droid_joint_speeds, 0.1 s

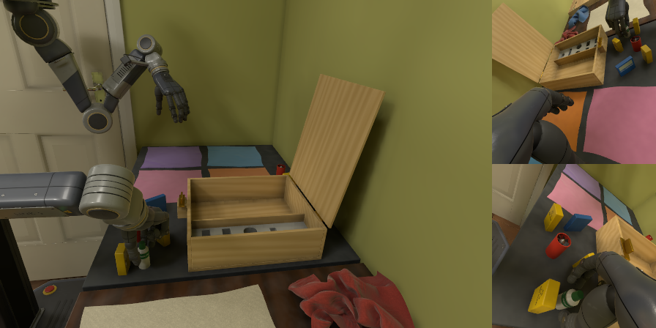R joints 78 28 -68 84 63 -91 -83, 400 -277 43, 0 0 -100, 26 97 0, 41, tips 15 19 124, 24 75 125, 6 75 125, -10 40 66, -22 39 60. L joints 16 27 -3 110 40 -115 -44, 434 182 223, 0 0 -100, -57 82 0, 96, tips 15 12 123, 21 -106 124, 4 -106 125, -13 -107 122, -28 -104 102. Torso joints 614. Base. Camera 509 -787 469, 19 90 -40, 98 -18 5

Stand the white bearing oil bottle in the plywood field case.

[0.00, 0.00, 0.00, 0.00, 0.00, 0.00, 0.00, 0.66, 0.000, 0.000, 0.000, 0.000, 0.000, 0.000, 0.000, 0.000, 0.000, 0.000, 0.000, 0.000, 0.000, 0.000, 0.000, 0.00, 0.00, 0.00, 0.00, 0.00, 0.00, 0.00, 0.00, 0.000, 0.000, 0.000, 0.000, 0.000, 0.000, 0.000, 0.000, 0.000, 0.000, 0.000, 0.000, 0.000, 0.000, 0.000, 0.000, 0.000, 0.000, 0.00]
